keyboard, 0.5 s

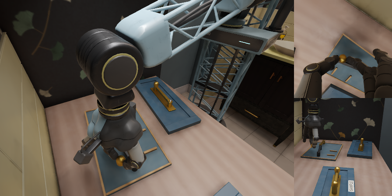R -53 375 214, 0 100 0, -85 0 52, 21, tips 0 -24 175, 30 97 175, 0 20 177, -30 105 172. Base. Camera 461, 3 61 79, 100 -5 0

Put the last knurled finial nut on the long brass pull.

> d18 r18 w28 k5 q24 j6 x15 index 0 -1 1 ring 0 -6 3
